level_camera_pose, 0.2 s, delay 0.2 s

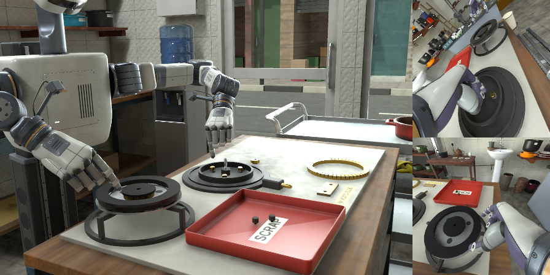R -221 272 795, 36 82 45, 78 0 -63, 54, tips 15 -1 125, 15 94 125, 7 44 74, -10 40 67, -21 39 59. L 12 328 1169, -3 99 -14, 22 14 97, 0, tips 21 -44 81, 18 -47 124, 6 -44 74, -10 -40 66, -22 -38 59. Base. Camera 406, -1 23 97, 100 3 0
R445568449536582545578500437054t500500500i500500500m500500500r500500500l500500500 L503582542497599486522514597000t500500500i500500500m500500500r500500500l500500500 B500500500

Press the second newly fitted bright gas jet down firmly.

R445568449536582545578500437055i500501500r500501499 L503584543497599487522514597000
